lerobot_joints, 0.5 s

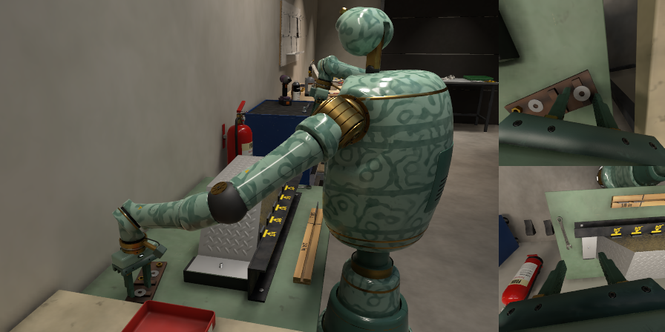R joints 79 84 -57 117 133 -112 41, 402 -393 361, 21 13 -97, -50 87 1, 60. L joints 43 53 -44 57 93 -89 16, 466 523 34, 0 -2 -100, 9 100 -2, 42. Torso joints 379. Base. Camera -286 1103 667, 53 -79 -31, -83 -56 0
{"right_j1.pos": 79.4, "right_j2.pos": 83.8, "right_j3.pos": -56.9, "right_j4.pos": 117.2, "right_j5.pos": 132.6, "right_j6.pos": -112.0, "right_j7.pos": 40.6, "right_grip.pos": 55, "left_j1.pos": 42.8, "left_j2.pos": 52.9, "left_j3.pos": -44.4, "left_j4.pos": 57.3, "left_j5.pos": 92.8, "left_j6.pos": -88.9, "left_j7.pos": 16.4, "left_grip.pos": 38, "t1.pos": 379.0, "forward.pos": 0.0, "left.pos": 0.0, "turn_left.pos": 0.0}

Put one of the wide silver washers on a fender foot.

{"right_j1.pos": 79.4, "right_j2.pos": 83.8, "right_j3.pos": -56.9, "right_j4.pos": 117.2, "right_j5.pos": 132.6, "right_j6.pos": -112.0, "right_j7.pos": 40.6, "right_grip.pos": 55, "left_j1.pos": 42.6, "left_j2.pos": 52.4, "left_j3.pos": -44.5, "left_j4.pos": 56.4, "left_j5.pos": 92.1, "left_j6.pos": -88.1, "left_j7.pos": 16.2, "left_grip.pos": 2, "t1.pos": 379.1, "forward.pos": 0.0, "left.pos": 0.0, "turn_left.pos": 0.0}
